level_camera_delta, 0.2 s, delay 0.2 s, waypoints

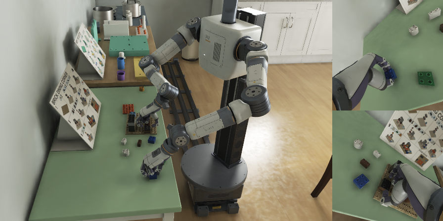R -72 885 1234, 1 100 -6, -100 0 -4, 26, tips 16 18 107, 16 76 108, 6 43 74, -10 40 65, -22 39 59. L -35 896 922, 0 100 0, 98 0 17, 26, tips 15 -26 124, 24 -66 125, 7 -67 125, -10 -43 56, -22 -42 50. Base. Camera 918, 1 53 85, 100 -3 0

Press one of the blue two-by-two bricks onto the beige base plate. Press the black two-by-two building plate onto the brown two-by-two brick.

R500461500t500499500i500500500m500500500r500500501l500500500 L500500499501501500486t502476492i499511496m499511495r500501500l500500500 B500500500
